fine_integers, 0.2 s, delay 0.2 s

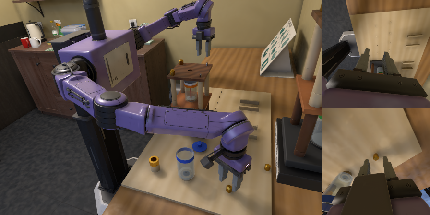R 663 -301 61, 0 0 -100, 87 -50 0, 38. L 444 271 263, 0 0 -100, 97 -26 0, 38. Base. Camera 696 -769 627, -38 76 -53, 92 39 -10
66346,-30133,6106,-27170,-15750,-61,3808,44365,27104,26333,-24869,-19158,33,3808,0,0,0

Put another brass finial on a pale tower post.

66334,-29927,3024,-27173,-15748,-70,3808,44358,27095,26351,-24886,-19167,50,3807,1,0,1
